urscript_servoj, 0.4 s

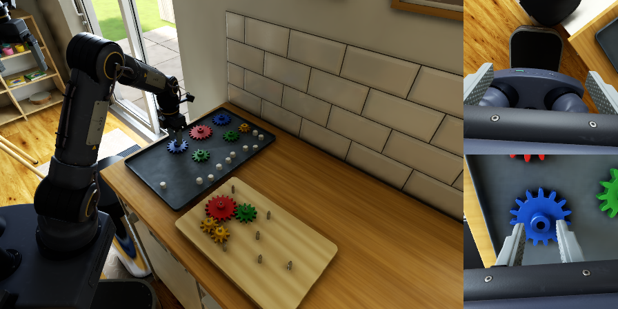R joints 4 26 -22 96 -11 52 28, 446 -393 958, 0 -1 -100, -71 -71 0, 36. L joints -49 28 -3 59 -13 108 44, 378 -16 1287, 0 0 -100, 0 -100 0, 110. Torso joints 543. Base. Camera -381 -611 1627, 74 1 -67, -1 -100 -2
servoj([0.0772, 0.4617, -0.3875, 1.6683, -0.1975, 0.9009, 0.4816]) # right
rq_move(171) # right
servoj([-0.8579, 0.4825, -0.0463, 1.0323, -0.2277, 1.8790, 0.7718]) # left
rq_move(0) # left
set_torso([0.543])
set_base([0.000, 0.000, 0.0000])

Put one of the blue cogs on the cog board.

servoj([0.0968, 0.4951, -0.3847, 1.6798, -0.1898, 0.8537, 0.4737]) # right
set_base([0.000, 0.000, 0.0004])
